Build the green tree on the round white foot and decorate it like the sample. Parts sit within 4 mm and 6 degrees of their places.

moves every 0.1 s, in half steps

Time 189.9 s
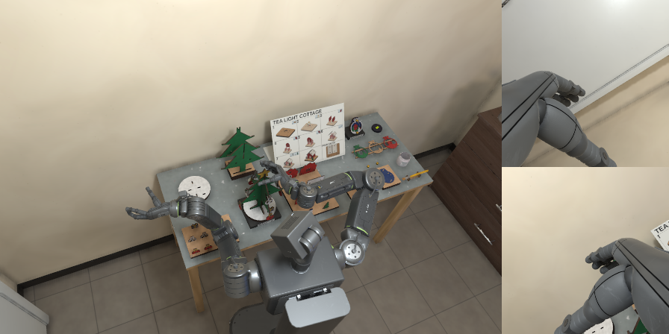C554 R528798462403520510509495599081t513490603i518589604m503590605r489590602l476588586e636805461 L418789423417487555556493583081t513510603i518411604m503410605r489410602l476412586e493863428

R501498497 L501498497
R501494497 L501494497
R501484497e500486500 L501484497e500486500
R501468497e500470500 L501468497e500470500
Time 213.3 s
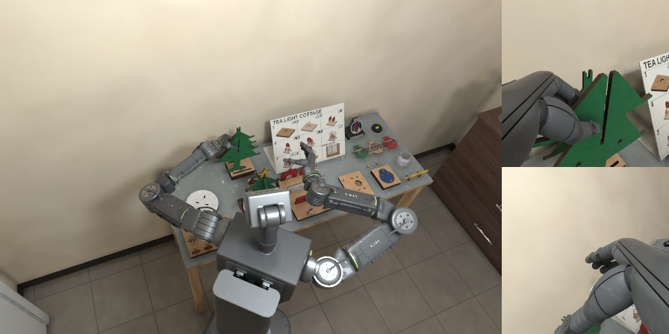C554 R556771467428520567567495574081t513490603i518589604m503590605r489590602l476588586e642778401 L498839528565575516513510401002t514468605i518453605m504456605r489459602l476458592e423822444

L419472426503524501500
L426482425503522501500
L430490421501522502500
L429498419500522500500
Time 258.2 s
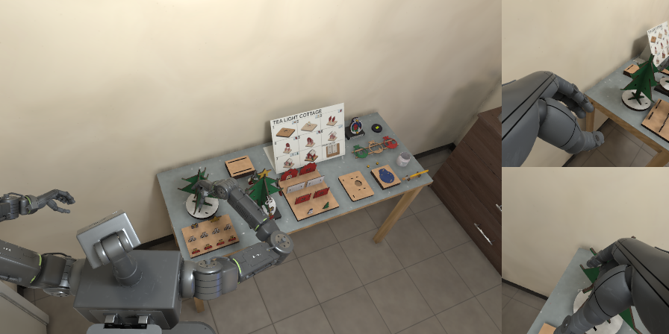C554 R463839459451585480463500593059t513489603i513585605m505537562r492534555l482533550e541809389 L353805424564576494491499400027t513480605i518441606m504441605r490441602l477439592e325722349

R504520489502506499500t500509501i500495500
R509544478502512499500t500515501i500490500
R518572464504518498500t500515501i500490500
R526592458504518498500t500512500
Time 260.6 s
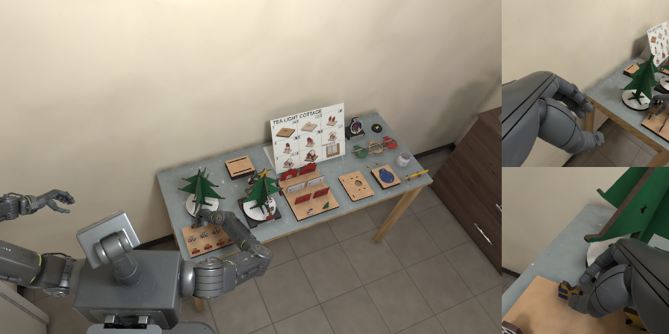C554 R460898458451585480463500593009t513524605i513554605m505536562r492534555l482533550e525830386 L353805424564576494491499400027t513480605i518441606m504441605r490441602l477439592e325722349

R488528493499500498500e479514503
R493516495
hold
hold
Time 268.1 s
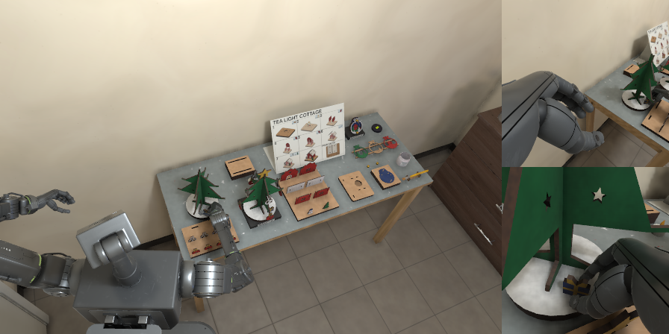C554 R471900475451585517535501594008t512525604i513554605m506536561r492534555l482533548e508845376 L353805424564576494491499400027t513480605i518441606m504441605r490441602l477439592e325722349

Rm500501501l500500501
Rl500500501
R507488496l500500501
R518470496l500500501
R527452487501494497500l500500501
R529442477501482493500
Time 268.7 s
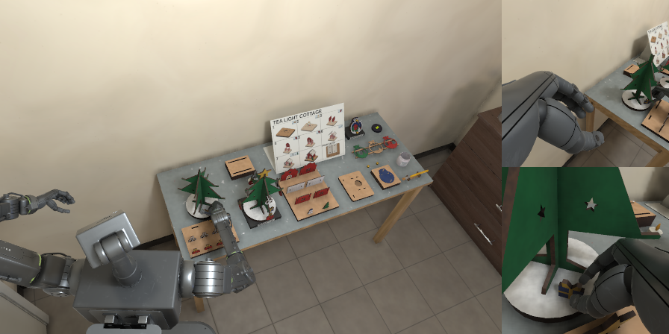C554 R473896475451585517534501594008t512525604i513554605m506537562r492534555l482533549e511845375 L353805424564576494491499400027t513480605i518441606m504441605r490441602l477439592e325722349

R533442464499470489500
R541446456500462487500e595448494
R554456451499458485500e601438493
R566464452499456485500
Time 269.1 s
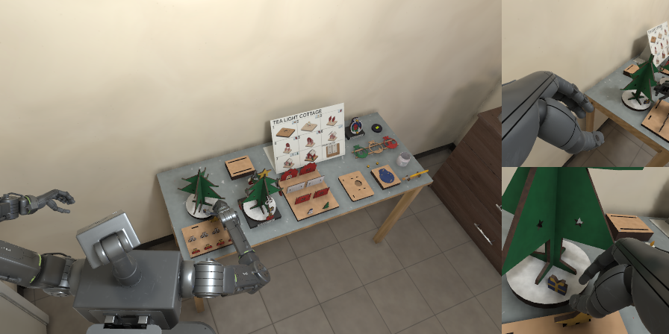C554 R479887468455589509517499599008t512525604i513554605m506537562r492534555l482533550e525838373 L353805424564576494491499400027t513480605i518441606m504441605r490441602l477439592e325722349

R576474454499454485500
R580482459499454485500
R578492464501454484500
R575500470501456484500
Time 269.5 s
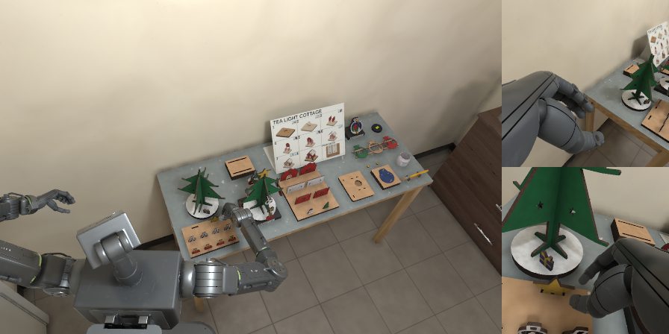C554 R492885461463593498491498600008t512525604i513554605m506537562r492534555l482533550e538827372 L353805424564576494491499400027t513480605i518441606m504441605r490441602l477439592e325722349

R565510477501456484500
R551518486501456484500
R535518494500462487500
R519512497
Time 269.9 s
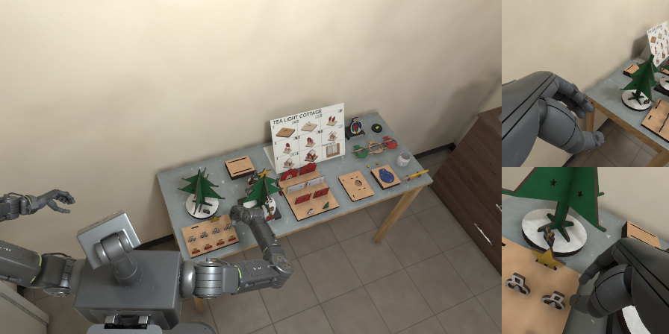C554 R501887458472596491467500594008t512525604i513554605m506537562r492534555l482533550e542822373 L353805424564576494491499400027t513480605i518441606m504441605r490441602l477439592e325722349

hold
hold
hold
hold
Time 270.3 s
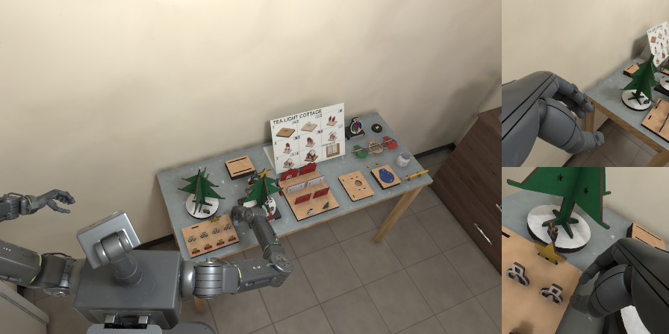C554 R502888458474596489463500593008t512525604i513554605m506537562r492534555l482533550e541822374 L353805423564576494491499400027t513480605i518441606m504441605r490441602l477439592e325722349

R498518496499500503500
R496540497
R493554495498500505500
R491556495
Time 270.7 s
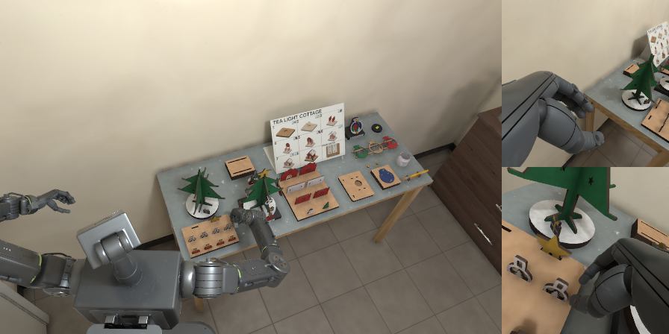C554 R501894458472595488463500593008t512525604i513554605m506537562r492534555l482533550e539825375 L353805424564576494491499400027t513480605i518441606m504441605r490441602l477439592e325722349

R490550494499500503500
R490540494499500503500
R495526494
hold
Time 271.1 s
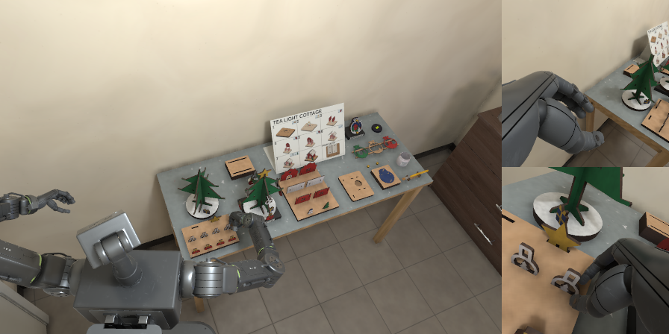C554 R500900457471595488463500593008t512525604i513554605m506537562r492534555l482533550e535828375 L353805424564576494491499400027t513480605i518441606m504441605r490441602l477439592e325722349

hold
Rt500502500i500498500
Rt500505500i500496500
Ri500496500
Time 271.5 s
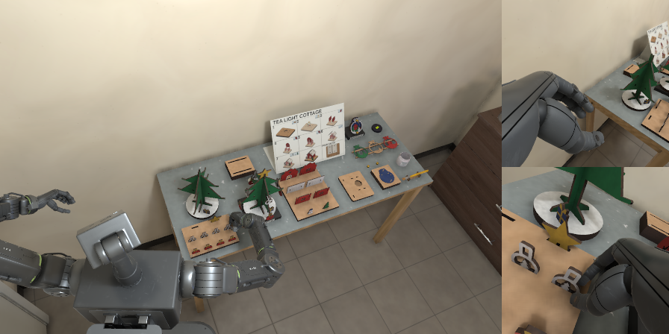C554 R500901457471595488463500593004t512528604i513551605m506537562r492534555l482533550e535829375 L353805424564576494491499400027t513480605i518441606m504441605r490441602l477439592e325722349

Rt500504500i500495500
Rt500504500i500495500
Rt500504500i501495500
Rt500504500i501495500
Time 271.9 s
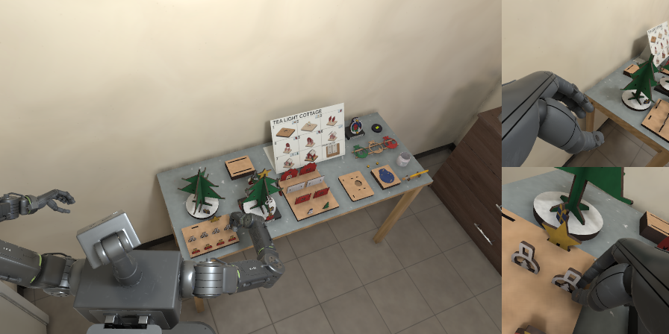C554 R500901457471595488463500593000t513532605i514547606m506537562r492534555l482533550e535829375 L353805424564576494491499400027t513480605i518441606m504441605r490441602l477439592e325722349

Rt500501499i500498499
Rt501505498i501494497m500500499r500500499l501500499
Ri501494497m500500497r500500497l501500498
Rt501506498i501497498
Ri500498498m500500497l500500498
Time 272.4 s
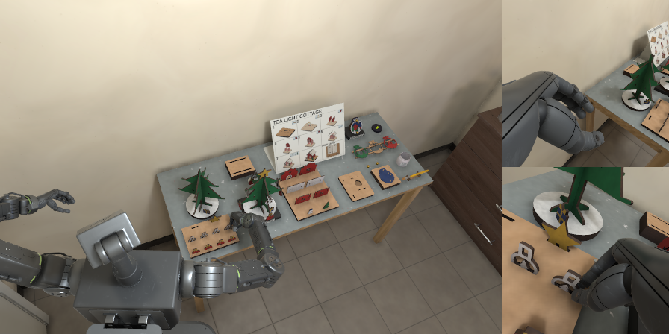C554 R500901457471595488463500593000t513531604i514544606m506537559r492534553l482533548e535829375 L353805424564576494491499400027t513480605i518441606m504441605r490441602l477439592e325722349

Ri500498498m500500498r500500498
Ri500498498m500500498l500501499
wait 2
R501480497i501497498r500501499l500500499
R501458497
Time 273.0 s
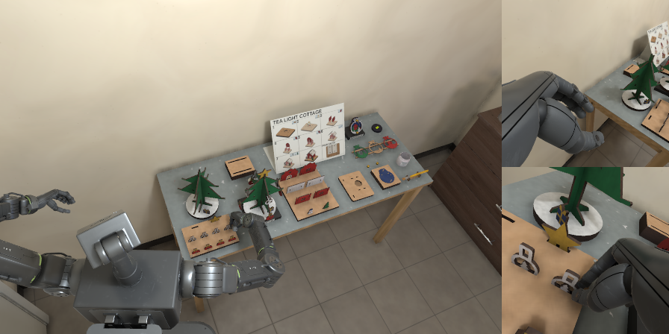C554 R500899457471595488463500593000t513531604i514544606m506537557r492534551l482534546e535828375 L353805424564576494491499400027t513480605i518441606m504441605r490441602l477439592e325722349

R497428495501506502500
R494404492499512503500
R489382496500518504500
R487368506500522504500
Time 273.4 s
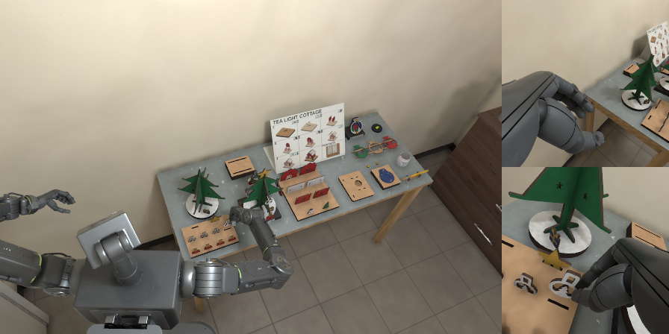C554 R499884457469595490469500595000t513531604i514543606m506537557r492535550l482534545e542822372 L353805423564576494491499400027t513480605i518441606m504441605r490441602l477439592e325722349

R486364522500524504500
R485364538500526504500
R483372557502526504500
R482380573502526504500e488480553
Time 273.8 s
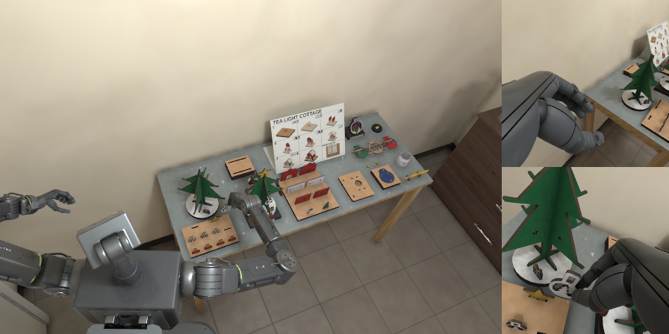C554 R496862464466594495483499599000t513531604i514543606m506537557r492535550l482534545e546816374 L353805424564576494491499400027t513480605i518441606m504441605r490441602l477439592e325722349

R480394587503526501500
R478406600503526501500
R472422612504528498500
R468438620505528497500
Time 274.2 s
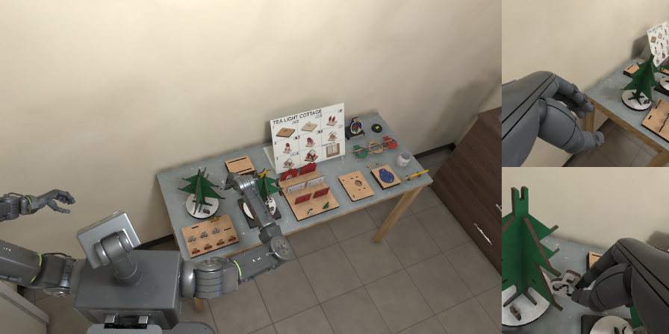C554 R493847481466594501498498600000t513531604i514544606m506537557r492535550l482534545e540814386 L353805424564576494491499400027t513480605i518441606m504441605r490441602l477439592e325722349

R461460626505528497500
R452484626506528495500
R443514619507530492500
R435540608508528489500t502506499i500498499
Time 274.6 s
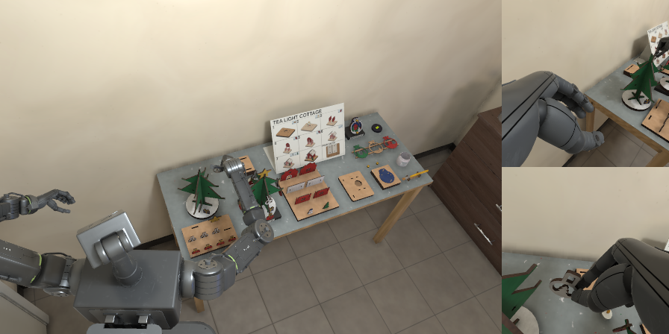C554 R485845502469595509514496599000t513531604i514544606m506537557r492535550l482534545e524814403 L353805424564576494491499400027t513480605i518441606m504441605r490441602l477439592e325722349

R431564583508526489500
R433576555508522489500
R442576528508518489500
R455562513507512492500
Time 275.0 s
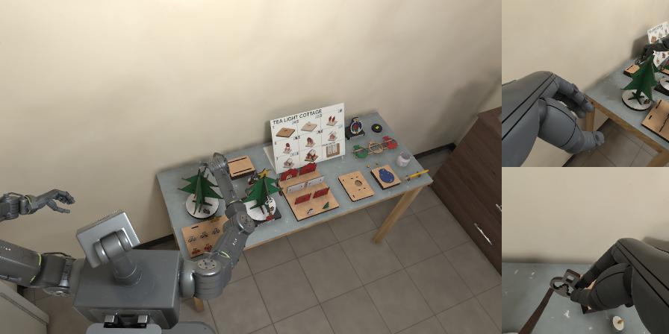C554 R475857512476596515526491596000t513531605i514543605m506537557r492535550l482534545e507815411 L353805424564576494491499400027t513480605i518441606m504441605r490441602l477439592e325722349

R474542502
R488522499
hold
hold
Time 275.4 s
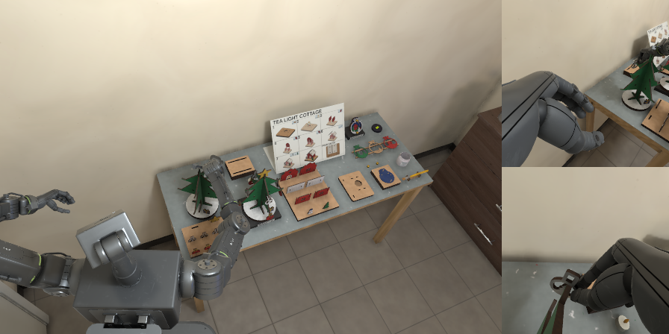C554 R473861513477596517527489596000t513531605i514543605m506537557r492535550l482534545e503817411 L353805424564576494491499400027t513480605i518441606m504441605r490441602l477439592e325722349

hold
hold
R503500492495500504500
R503500488492498506500
R503500488
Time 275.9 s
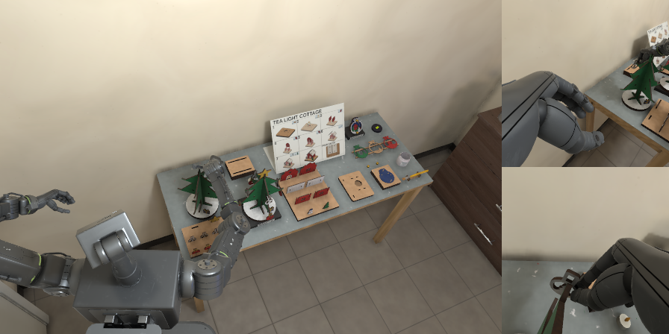C554 R472861512476596515527491596000t513531605i514543605m506537557r492535550l482534545e503817411 L353805424564576494491499400027t513480605i518441606m504441605r490441602l477439592e325722349

R502500486495498504500
R500500487
R501498488
hold
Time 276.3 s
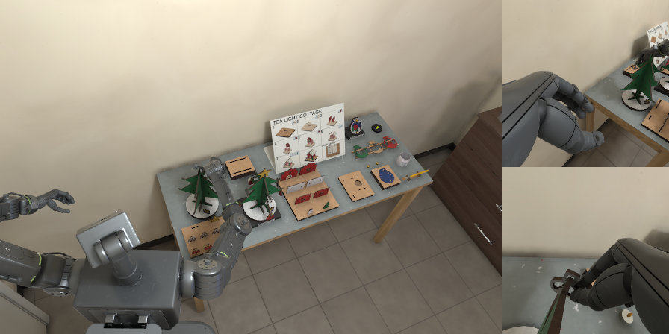C554 R472861510474596513526494596000t513531605i514543605m506537557r492535550l482534545e504818410 L353805424564576494491499400027t513480605i518441606m504441605r490441602l477439592e325722349

R502498495
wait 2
R501498497
hold
R499500494
R498502487
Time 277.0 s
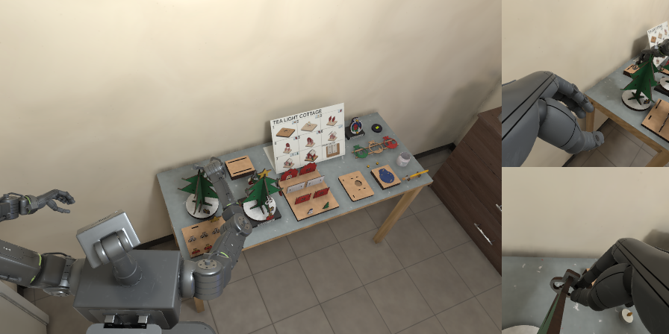C554 R472861510474596513526494596000t513531605i514543606m506537557r492535550l482534545e505818410 L353805424564576494491499400027t513480605i518441606m504441605r490441602l477439592e325722349

R498504483
R499506485
R501506488
hold
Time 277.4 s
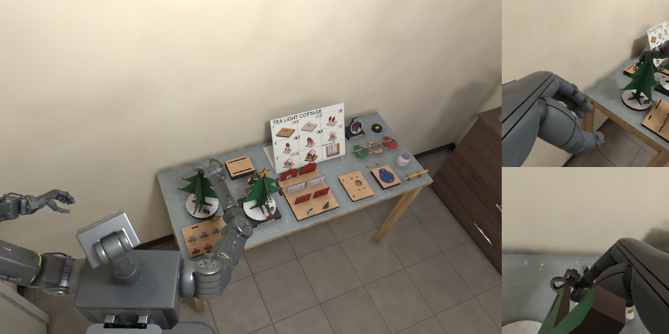C554 R472862508474596513526494596000t513531605i514544606m506537557r492535550l482534545e506820409 L353805424564576494491499400027t513480605i518441606m504441605r490441602l477439592e325722349

Rt500503499i500499500
R501500497t500499500i500501500
hold
Rt500498500i500501500
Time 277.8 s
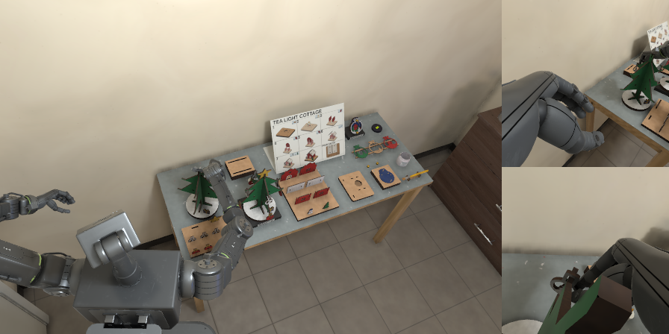C554 R472862508474596513526494596000t513529605i514544606m506537557r492535550l482534545e506820409 L353805424564576494491499400027t513480605i518441606m504441605r490441602l477439592e325722349

Rt500498500i499503501
Rt500498500i499505501
Rt500493499i498513500m500500502r500500502l500500501
Rt500496499i499510499m500500504l500499503
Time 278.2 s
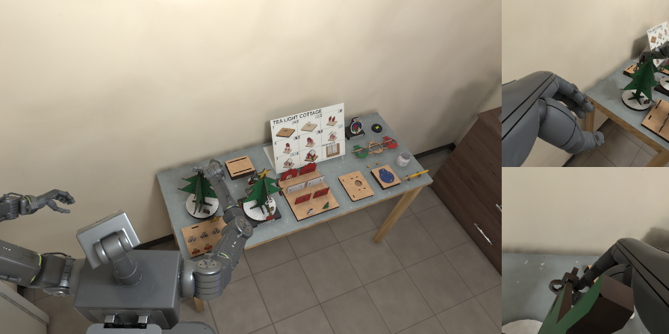C554 R472862508474596513526494596004t513526605i513548607m506537557r492535551l482534546e506820409 L353805424564576494491499400027t513480605i518441606m504441605r490441602l477439592e325722349

Rt500499500i500506499r500500503l500499503
Rt500501500l501499503
Rm500500502r500500502
hold
hold
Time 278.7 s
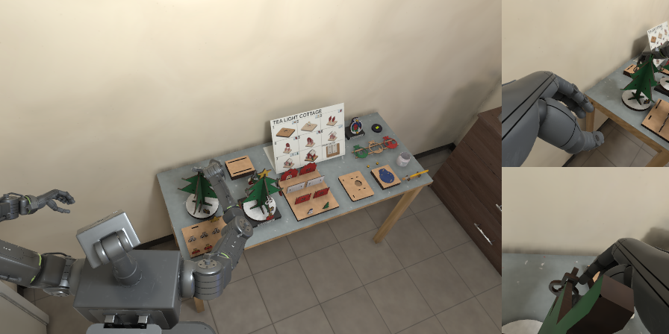C554 R472862508474596513526494596008t513525605i513554606m506537562r492535554l482532549e506820409 L353805424564576494491499400027t513480605i518441606m504441605r490441602l477439592e325722349

R508476494r500499501e514488502
R516454488500498500500
R531436467505488502500
R545432442509478505500t500499500i500501500
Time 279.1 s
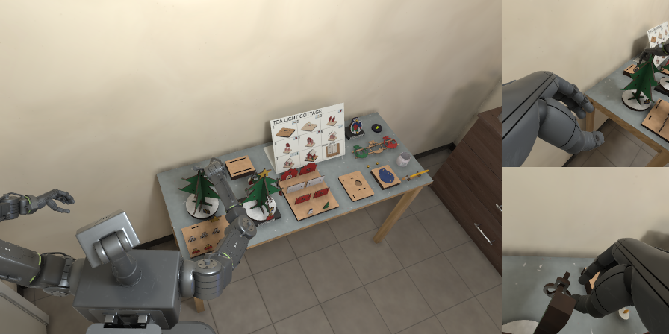C554 R474857506474596513525493597008t513525605i513554606m506537562r492534555l482532550e511818408 L353805424564576494491499400027t513480605i518441606m504441605r490441602l477439592e325722349

R559440416512468510500
R567454396510460511500
R566478385506456513500
R560504382503454514500
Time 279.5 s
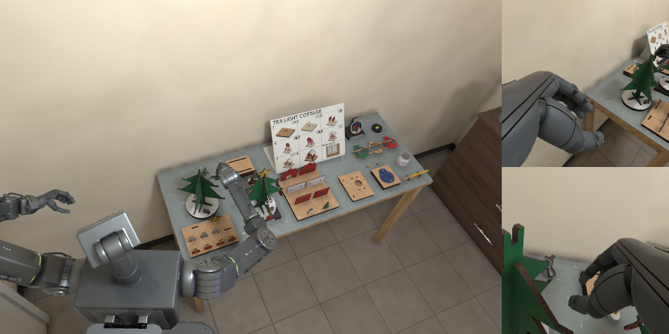C554 R483849491467593513506488599010t513524605i513555606m506537562r492534555l482532550e530818395 L353805423564576494491499400027t513480605i518441606m504441605r490441602l477439592e325722349

R548538388496454515500
R536568400492454515500
R520596419486458513500
R508614438486462511500
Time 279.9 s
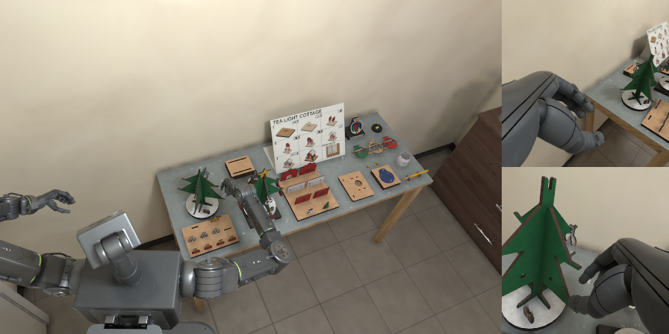C554 R489858474458591501482491598010t513524605i513555606m506537562r492534555l482532550e540817382 L353805423564576494491499400027t513480605i518441606m504441605r490441602l477439592e325722349

R495622458485468510500
R485622474485474510500
R482608486487480506500
R481586494489484505500
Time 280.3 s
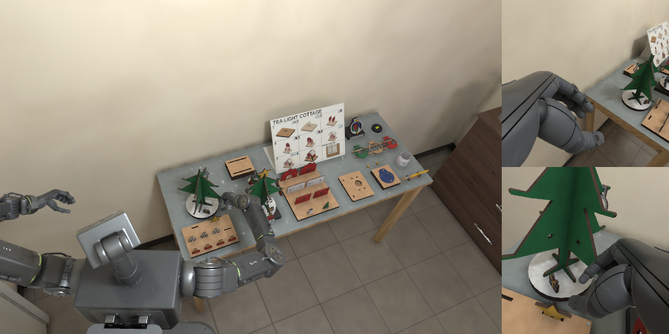C554 R488878469454587486467498594010t513524605i513555606m506537562r492534555l482532550e534824383 L353805424564576494491499400027t513480605i518441606m504441605r490441602l477439592e325722349

R488554497
hold
hold
R501502497
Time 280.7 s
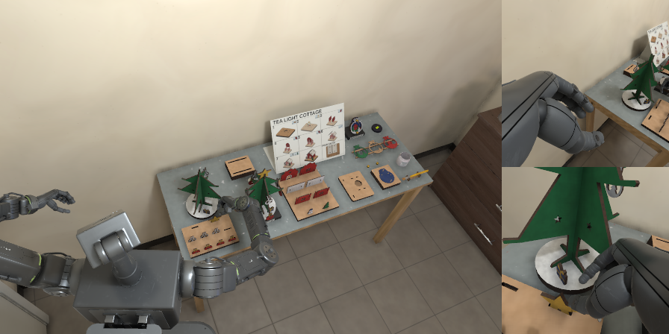C554 R486885469453586481462500593010t513524605i513555606m506537562r492534555l482532550e529827386 L353805424564576494491499400027t513480605i518441606m504441605r490441602l477439592e325722349

hold
hold
R493518495
R488534493
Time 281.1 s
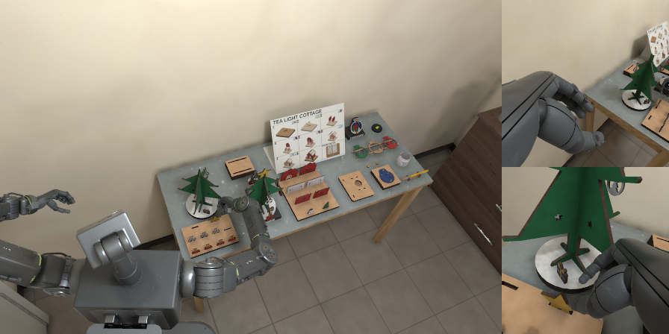C554 R486886468454587481463500593010t513524605i513555606m506537562r492534555l482532550e529827386 L353805424564576494491499400027t513480605i518441606m504441605r490441602l477439592e325722349

R481548489
R481550489
R481546489
R484536490
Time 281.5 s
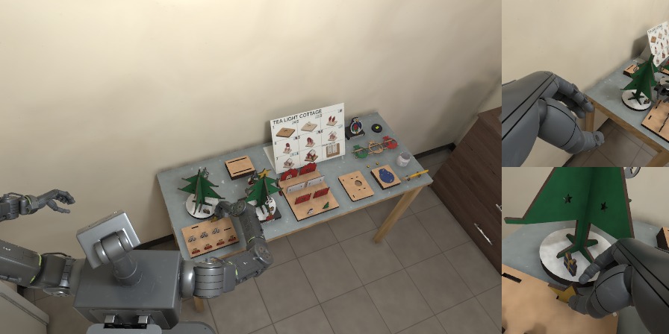C554 R482894467453586481463500593010t513524605i513555606m506537562r492534555l482532550e525831386 L353805424564576494491499400027t513480605i518441606m504441605r490441602l477439592e325722349

R489522492
R496510495e498500505
hold
Rt500503500i500497500
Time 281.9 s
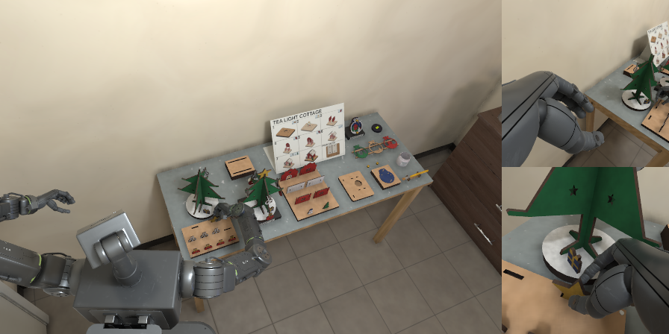C554 R481896466454587481463500593010t513524605i513555606m506537562r492534555l482532550e524831386 L353805424564576494491499400027t513480605i518441606m504441605r490441602l477439592e325722349

Rt500506500i500495500
Ri500494500
Rt500505500i501494500
Rt500505500i501494500
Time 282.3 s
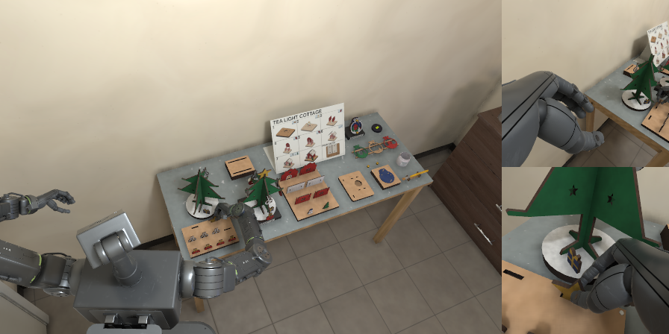C554 R481896466454587481463500593000t513530605i514548606m506537562r492534555l482532550e524831386 L353805424564576494491499400027t513480605i518441606m504441605r490441602l477439592e325722349

Rt500505500i501494500
Rt500502499i500496499
Rt500505498i501493497m500500499r500500499
Rt501507497i501494497m500500497r500500497l500500498
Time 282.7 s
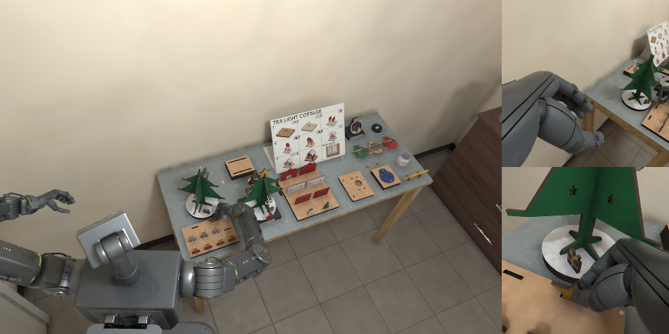C554 R481896467454587481463500593000t513530605i514544606m506537561r492534554l482532549e524831386 L353805424564576494491499400027t513480605i518441606m504441605r490441602l477439592e325722349

Ri501496498
Rm500500497l500500498
Ri500497498m500500497r500500498l500501498
hold
R501490497
R501472497i501496498m500500498r500501498l500501499
